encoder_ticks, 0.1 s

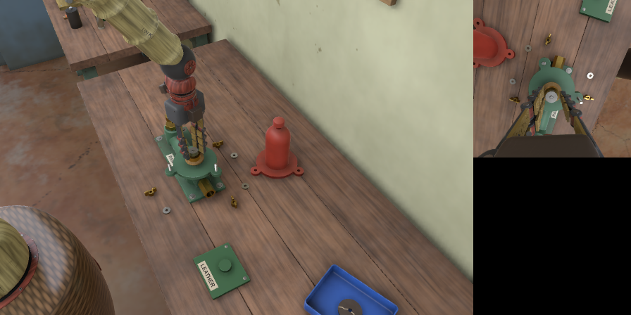R joints -3 18 37 92 0 33 95, 574 31 132, 0 0 -100, -100 3 0, 35. Torso joints 356. Camera 100 -603 902, 49 48 -72, 67 -74 -3
2010,2253,2469,3090,2043,2424,3132,35,356

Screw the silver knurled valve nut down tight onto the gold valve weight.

2010,2254,2469,3090,2043,2423,2928,35,356
